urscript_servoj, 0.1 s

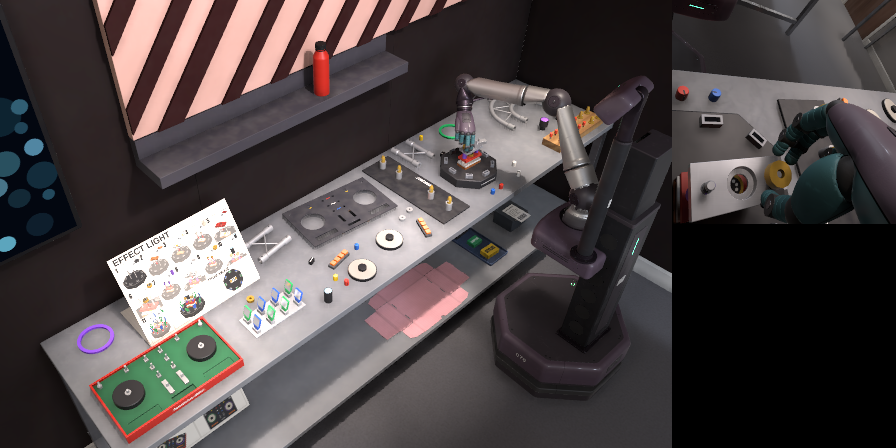R joints 18 48 45 57 0 105 -120, 541 92 143, 0 1 -100, -78 62 0, 33, tips 15 23 124, 23 71 125, 6 70 125, -10 41 65, -22 39 59. Torso joints 444. Base. Camera -722 1803 1588, 57 -48 -67, -64 -77 -1
servoj([0.3168, 0.8297, 0.7915, 0.9986, 0.0038, 1.8369, -2.0869])
rq_move(167)
set_thumb([0.015, 0.023, 0.124])
set_index([0.023, 0.071, 0.125])
set_middle([0.006, 0.070, 0.125])
set_ring([-0.010, 0.041, 0.065])
set_little([-0.022, 0.039, 0.059])
set_torso([0.444])
set_base([0.000, 0.000, 0.0000])

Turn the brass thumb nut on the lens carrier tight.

servoj([0.3158, 0.8304, 0.7907, 0.9976, 0.0037, 1.8376, -2.0848])
rq_move(215)
set_thumb([0.015, 0.034, 0.124])
set_index([0.023, 0.061, 0.125])
set_middle([0.007, 0.059, 0.125])
set_little([-0.021, 0.039, 0.059])
